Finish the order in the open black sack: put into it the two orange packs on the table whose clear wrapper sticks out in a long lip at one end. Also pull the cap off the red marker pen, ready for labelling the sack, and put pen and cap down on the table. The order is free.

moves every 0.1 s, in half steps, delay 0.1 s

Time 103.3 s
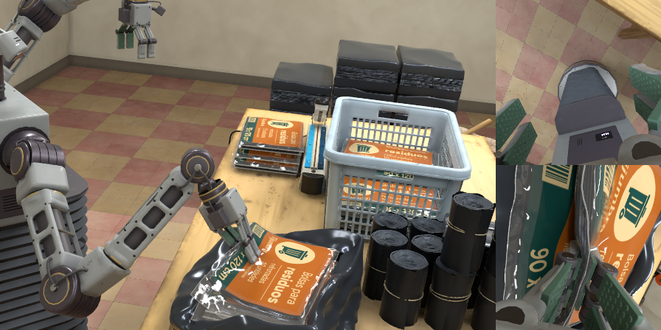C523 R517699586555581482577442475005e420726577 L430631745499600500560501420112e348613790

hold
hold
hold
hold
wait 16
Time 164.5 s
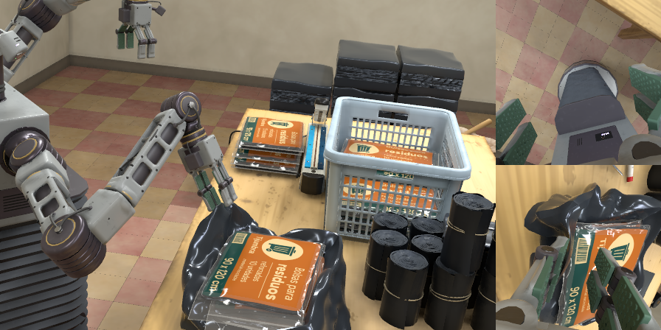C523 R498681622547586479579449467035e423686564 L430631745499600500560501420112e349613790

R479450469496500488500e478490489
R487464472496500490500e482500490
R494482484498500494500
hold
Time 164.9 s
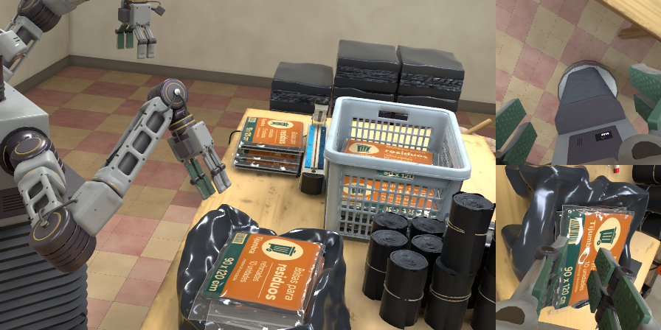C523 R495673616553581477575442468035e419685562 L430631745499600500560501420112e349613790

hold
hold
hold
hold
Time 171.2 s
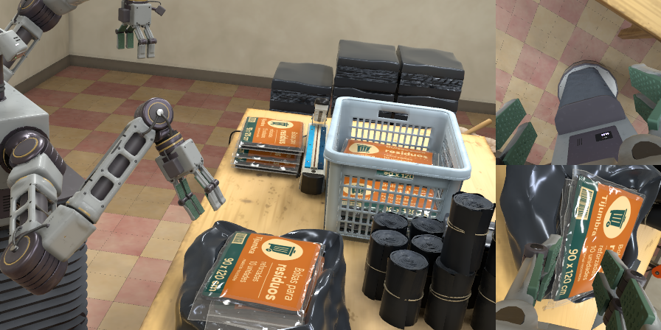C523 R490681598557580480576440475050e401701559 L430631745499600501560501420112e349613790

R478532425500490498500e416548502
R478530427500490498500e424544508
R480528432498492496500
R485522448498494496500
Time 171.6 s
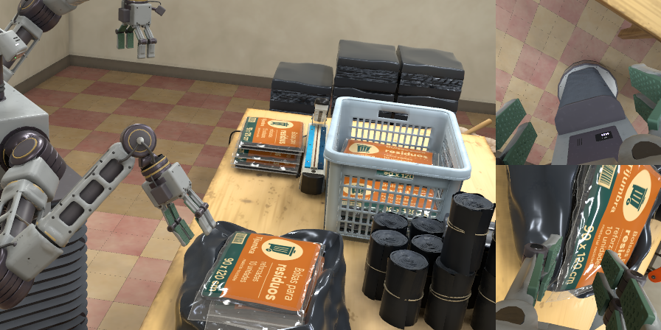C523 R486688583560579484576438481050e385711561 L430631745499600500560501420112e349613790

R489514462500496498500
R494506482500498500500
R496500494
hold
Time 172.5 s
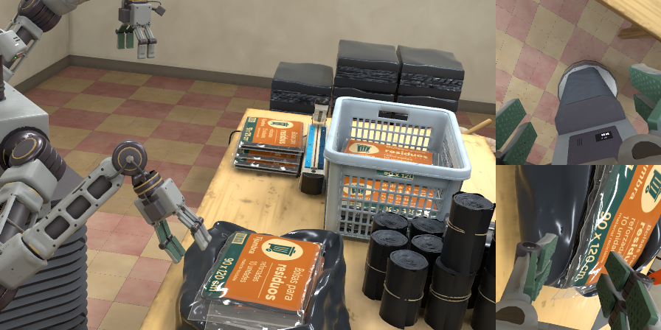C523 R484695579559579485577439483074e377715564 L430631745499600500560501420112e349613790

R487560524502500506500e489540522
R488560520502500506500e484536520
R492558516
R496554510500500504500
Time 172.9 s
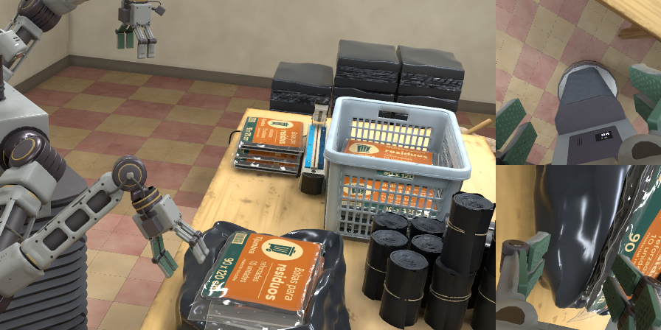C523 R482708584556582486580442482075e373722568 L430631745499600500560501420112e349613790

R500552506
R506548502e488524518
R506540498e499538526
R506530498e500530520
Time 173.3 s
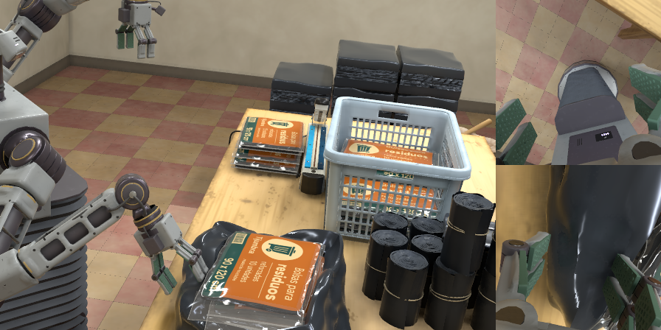C523 R483719585555582486580443482075e370727572 L430631745499600501560501420112e349613790

R502516498
hold
hold
hold
hold
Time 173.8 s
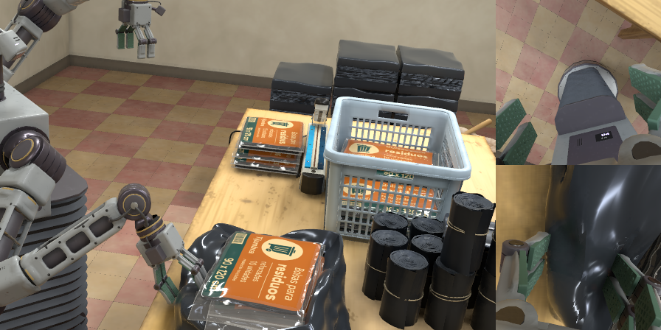C523 R484723584555582486580443482075e370729573 L430631745499600500560501420112e349613790

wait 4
R504498500500500500490
R510496498500500500490
R514496498500500500490
R514496498
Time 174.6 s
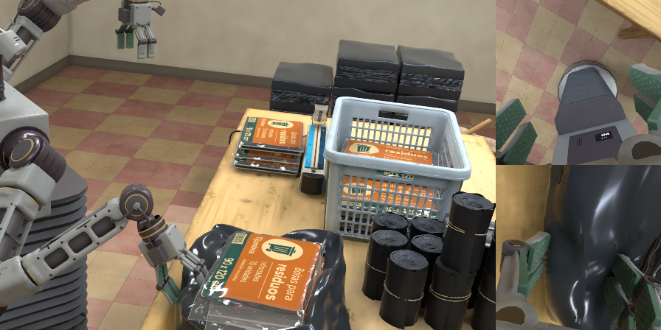C523 R486723584555583486581444482075e372728572 L430631745499600500560501420112e349613790

R510496498
R506496498
R502496500500500498490
R500496500500500498490
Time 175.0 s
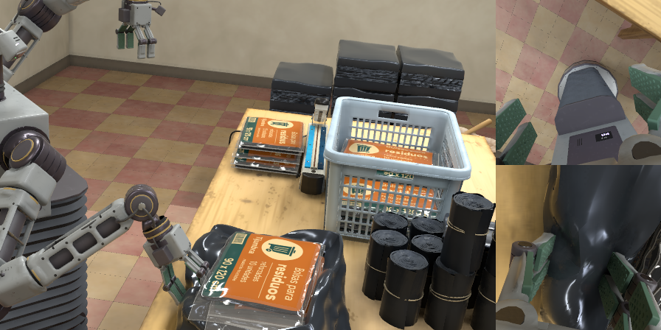C523 R488723584555582486580443482065e373728571 L430631745499600500560501420112e349613790

R498496500500500500490
R498496500500500500490
R498496500500500500490
R496496500500500500490
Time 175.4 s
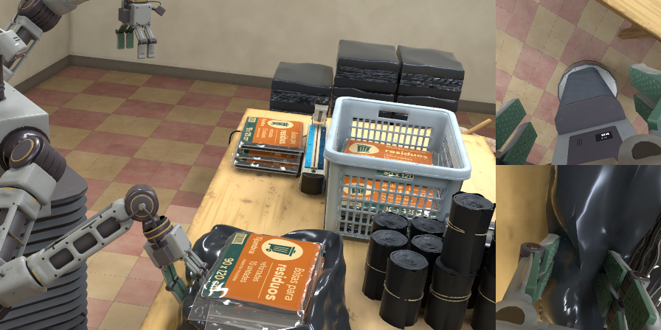C523 R488723584555582486580443482046e373728571 L430631745499600500560501420112e349613790

R496496500500500500490
R498496500500500500490
R498498500500500500490
R498498500500500500490
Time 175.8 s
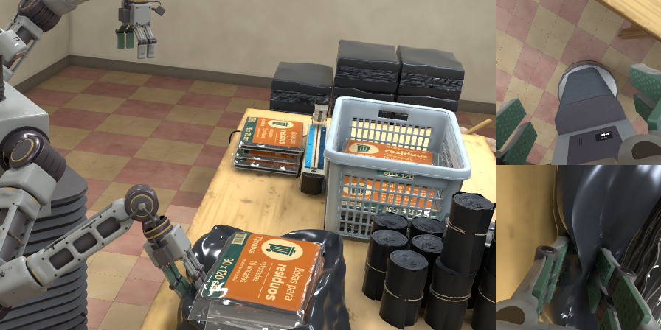C523 R488723584555583486581444482028e373728571 L430631745499600500560501420112e349613790

R498496500500500500490
R498496500500500500490
R498496500500500498491
R496496500500500498492
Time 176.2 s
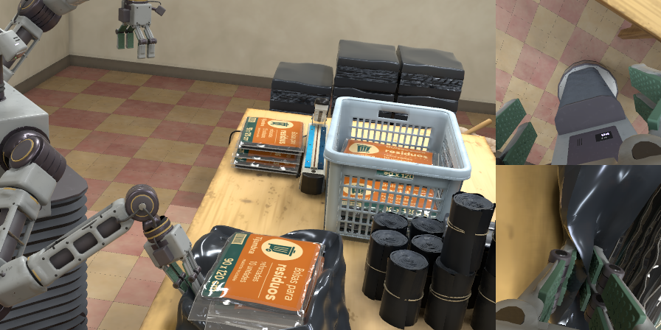C523 R488723584555582486580443482010e373728571 L430631745499600500560501420112e349613790

R496496500500500500495
hold
hold
hold
hold
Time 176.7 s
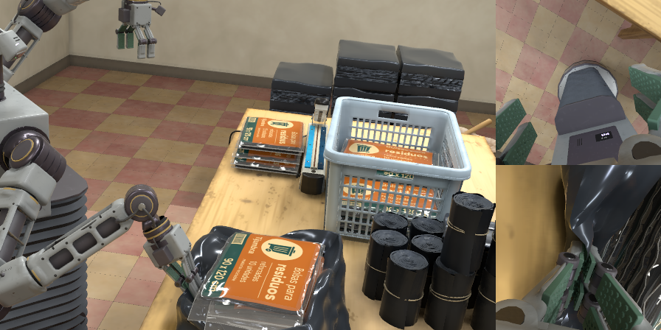C523 R488723583555582486580443482002e373728571 L430631745499600500560501420112e349613790

hold
R490482500
R480468500
R474460501
R472458499
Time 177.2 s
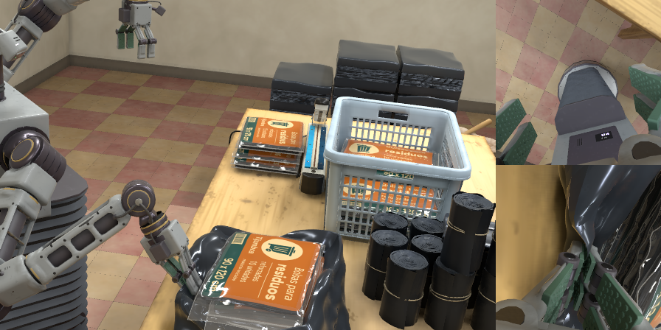C523 R485718583555582486580443482002e373728571 L430631745499600500560501420112e349613790

R476454497
R480450498500500498500
R484448500500500496500
R490448500498500496500
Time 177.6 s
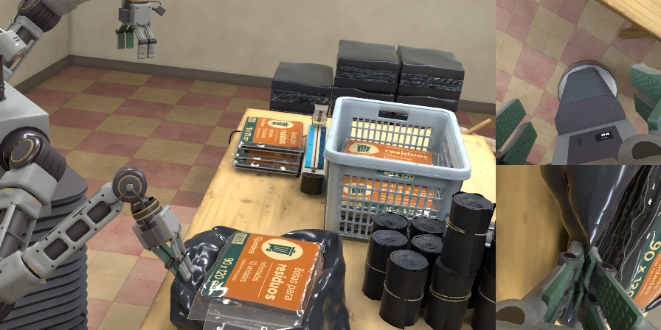C523 R481709583556582486580442482002e376727570 L430631745499600500560501420112e349613790

R496446498498500494500
R502446498498500494500
R504446500500500494500
R504444500498500492500
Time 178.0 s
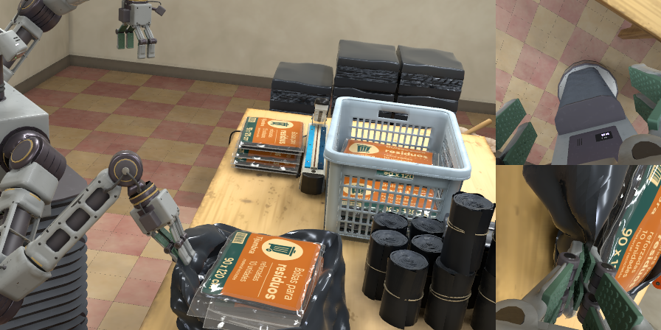C523 R482699583559579486577439483002e382724568 L430631745499600500560501420112e349613790

R504442500498502492500
R502444500498500492500
R502448500498500494500e524478487
R500456500498500494500
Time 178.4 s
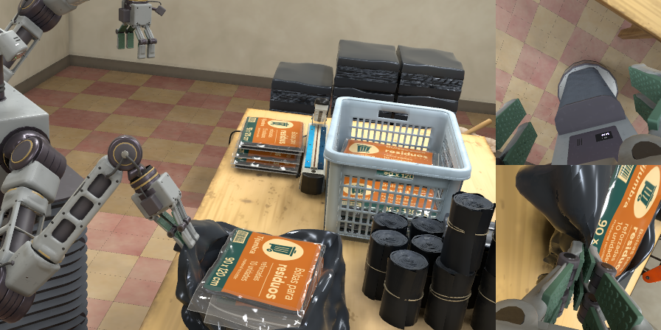C523 R484688582563576485574435484002e387721566 L430631745499600501560501420112e349613790

R498472502
R496486502
hold
hold
hold
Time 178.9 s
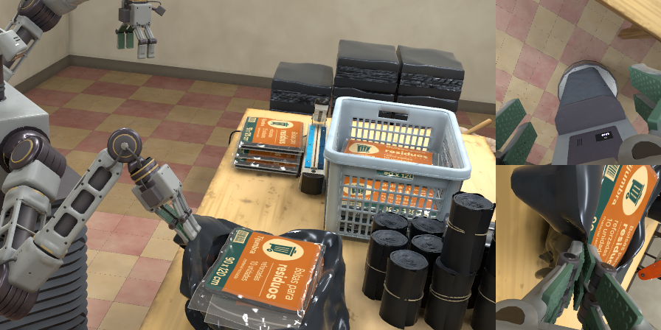C523 R484686582564575484573434484002e389719565 L430631745499600500560501420112e348613790

hold
hold
hold
hold
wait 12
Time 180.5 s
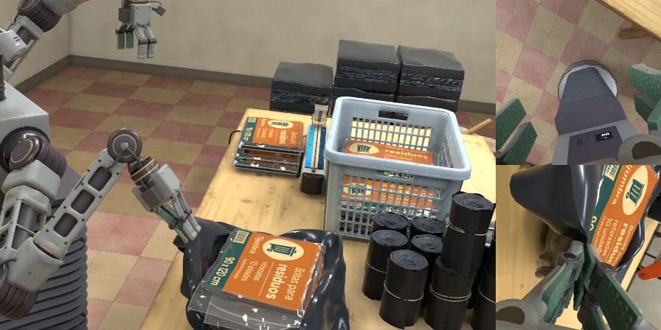C523 R484686582564575484573434484002e389720565 L430631745499600500560501420112e349613790

hold
hold
hold
hold
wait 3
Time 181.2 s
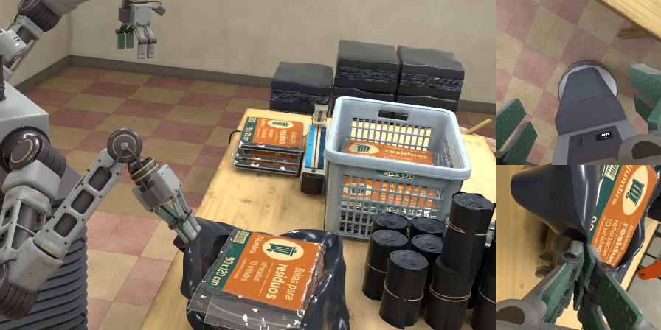C523 R484686582564575484573434484002e389720565 L430631745499600500560501420112e349613790

hold
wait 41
R508492494
R520490486
R528490481
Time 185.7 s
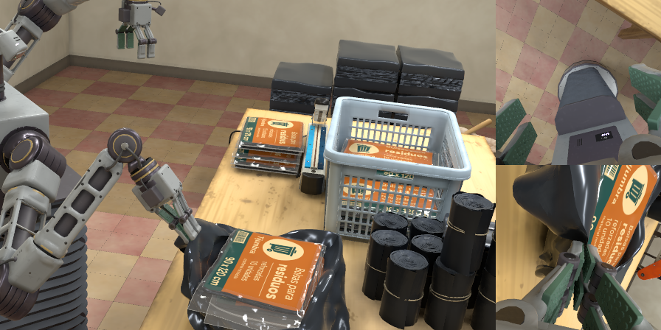C523 R485685581564575484573434484002e390719565 L430631745499600500560501420112e349613790

R528492479
R528492479
R528494479
R528498479
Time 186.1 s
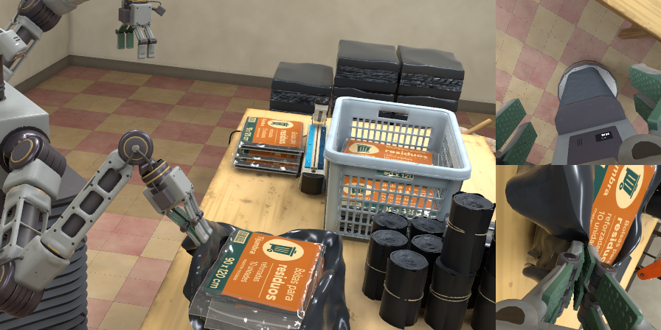C523 R492684577564575484574434484002e393716564 L430631745499600500560501420112e349613790

R530500479
R530502479500500498500
R528504481
R526504481
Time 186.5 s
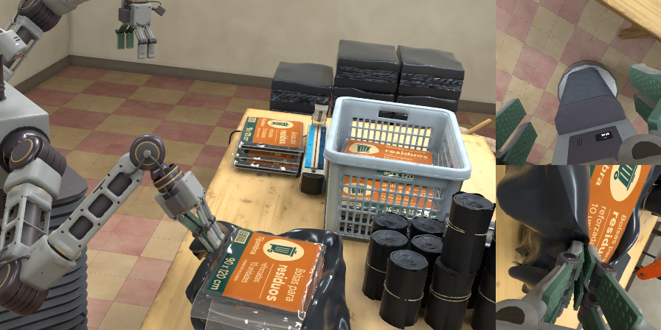C523 R499686573564575485574434484002e396715564 L430631745499600500560501420112e349613790

R522500483
R512498490
hold
hold
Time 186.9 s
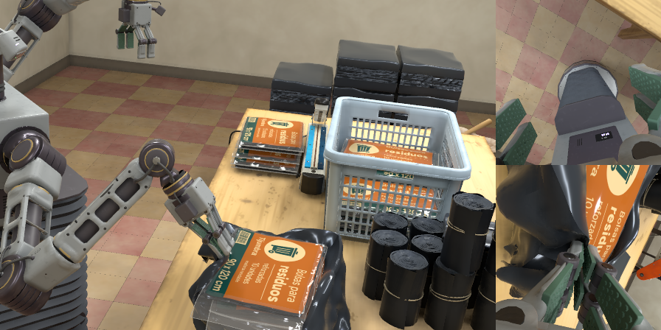C523 R503687570564575485573434484003e397714564 L430631745499600500560501420112e349613790

hold
hold
hold
hold
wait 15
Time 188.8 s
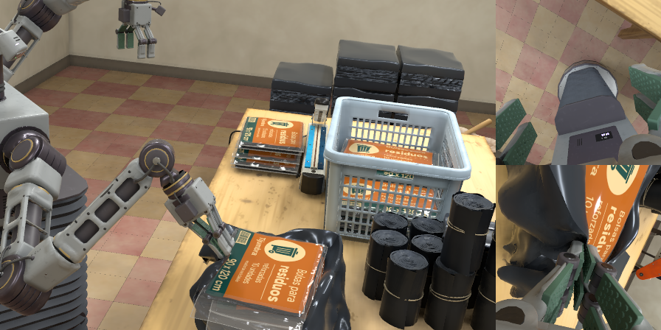C523 R503687570564575484573434484002e397714564 L430631745499600500560501420112e349613790

hold
hold
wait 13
R500504498
R504510494
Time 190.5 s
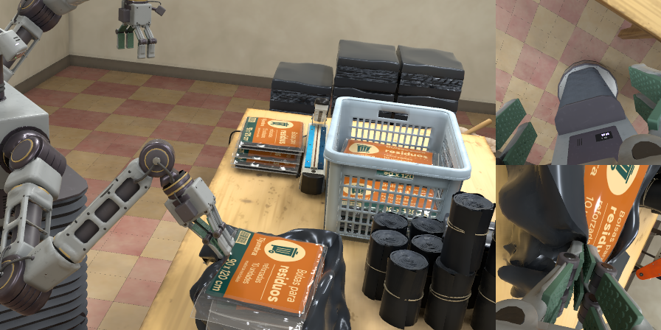C523 R503687570564575484573434484002e396715564 L430631745499600500560501420112e349613790

R506514492
R506514492e490500498
R506516494
R506516494
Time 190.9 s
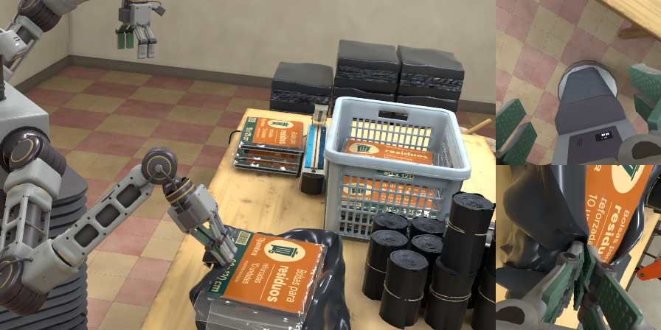C523 R505691569564575485573434484002e395715564 L430631745499600500560501420112e349613790

R506514494
R504510494
R500504496
R498500498
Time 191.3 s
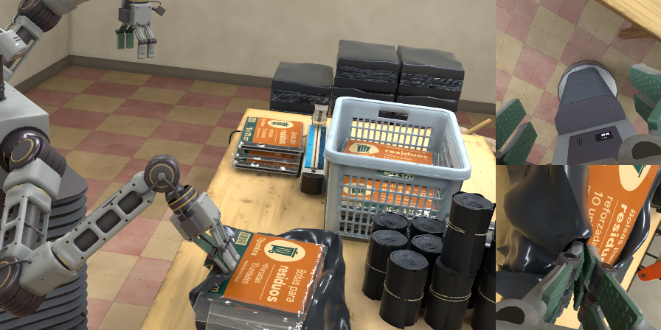C523 R506694568564575484573434484002e394716564 L430631745499600500560501420112e349613790

hold
hold
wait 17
R492498502
R486500506
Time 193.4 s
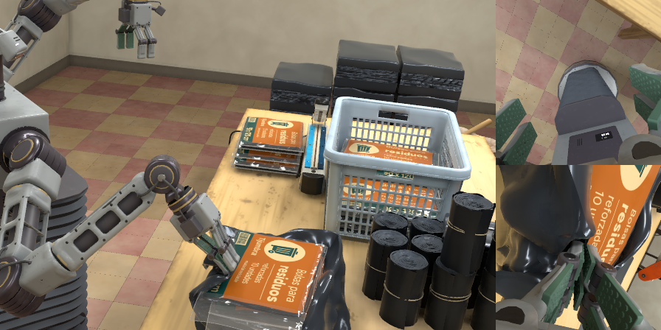C523 R506694568564575484573434484002e393716564 L430631745499600500560501420112e349613790

R484500508
R484500508
R484500508
R484500506
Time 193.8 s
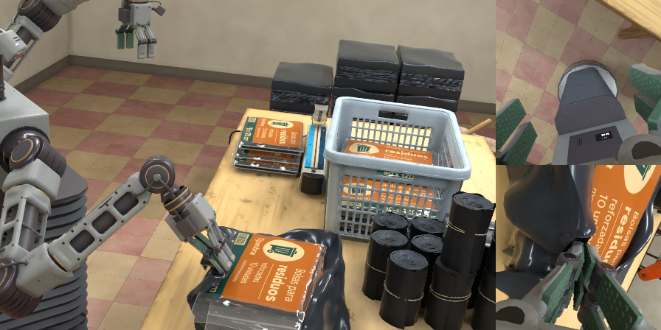C523 R503695570564575484573434484002e391718565 L430631745499600500560501420112e349613790

R490500504
hold
hold
R496496500
hold
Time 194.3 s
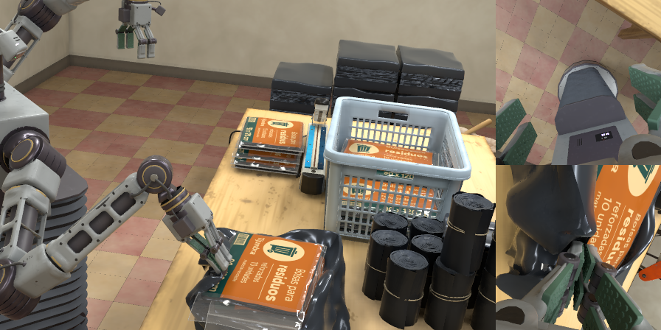C523 R502695570564575484573434484002e391718565 L430631745499600500560501420112e349613790

hold
hold
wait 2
R498496500500500500533
hold
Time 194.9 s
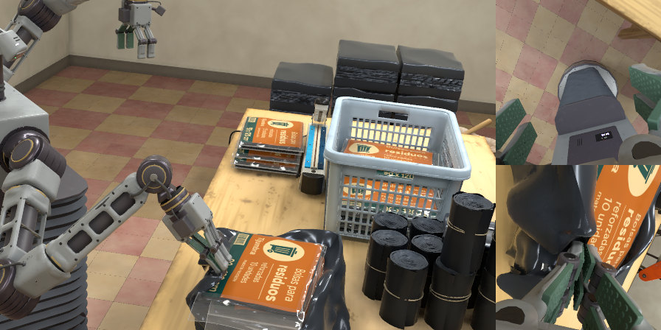C523 R502695570564575484573434484002e391718565 L430631745499600500560501420112e349613790

hold
hold
hold
hold
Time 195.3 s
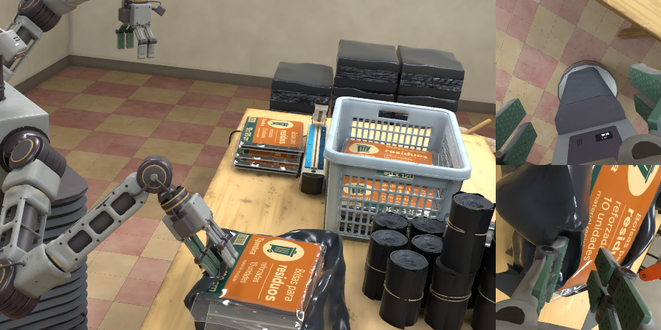C523 R502695570564575484573434484035e391718565 L430631745499600500560501420112e349613790

hold
R494484502
R490472502
R488462504
R488458504
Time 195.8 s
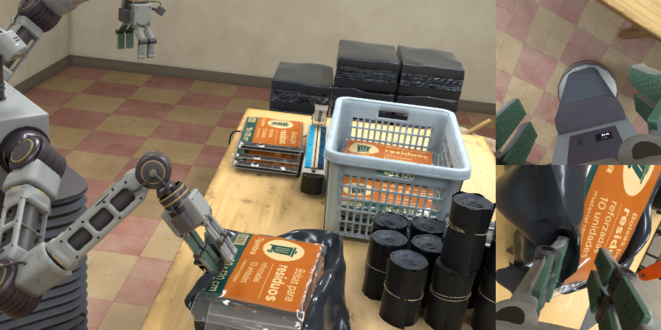C523 R501691570564575484573434484035e392717564 L430631745499600500560501420112e349613790

R490454508
R494452512
R498448518
R500448520e532468491
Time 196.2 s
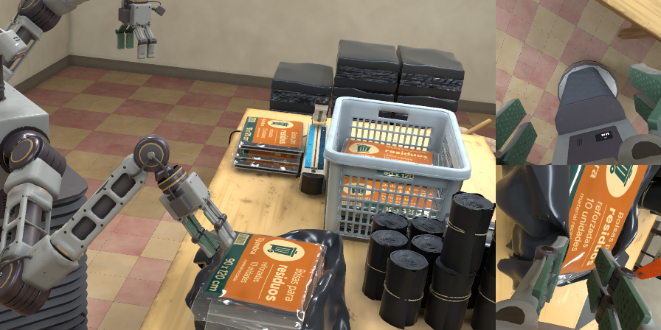C523 R500682573564575484573434484035e398713563 L430631745499600500560501420112e349613790

R500456518
R498466514
R498478508
hold
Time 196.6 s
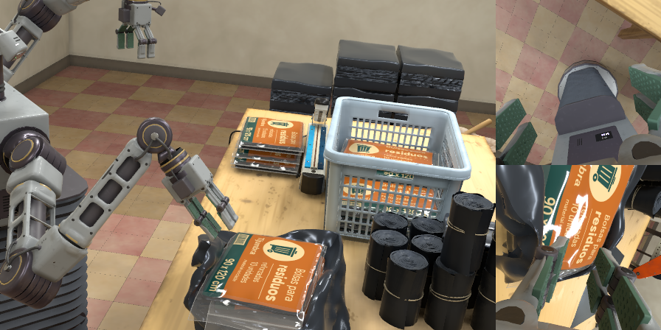C523 R500675576564575484573434484035e403709562 L430631745499600500560501420112e349613790

hold
hold
hold
hold
